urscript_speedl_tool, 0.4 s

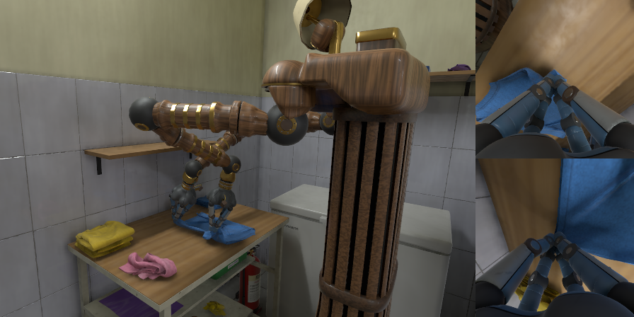R -294 535 1333, -34 91 23, 12 28 -95, 2, tips 0 -9 182, 12 -1 184, -1 12 185, -10 1 184. L -91 503 1142, -25 97 -2, -61 -18 -77, 3, tips 0 8 183, 11 0 184, -1 -14 184, -9 -2 183. Base. Camera 592, 0 17 98, 100 -3 0

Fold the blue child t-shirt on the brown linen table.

speedl(in_tool([0.015, -0.025, -0.013, -0.07, -0.07, 0.04]), a=5) # right
rq_move(255) # right
set_thumb([0.000, 0.000, 0.000]) # right
set_index([0.000, 0.000, 0.000]) # right
set_middle([0.000, 0.000, 0.000]) # right
set_ring([0.000, 0.000, 0.000]) # right
speedl(in_tool([-0.011, -0.065, -0.029, 0.06, -0.04, 0.42]), a=5) # left
rq_move(255) # left
set_thumb([0.000, 0.000, 0.000]) # left
set_index([0.000, 0.000, 0.000]) # left
set_middle([0.000, 0.000, 0.000]) # left
set_ring([0.000, 0.000, 0.000]) # left
set_base([0.000, 0.000, 0.000])
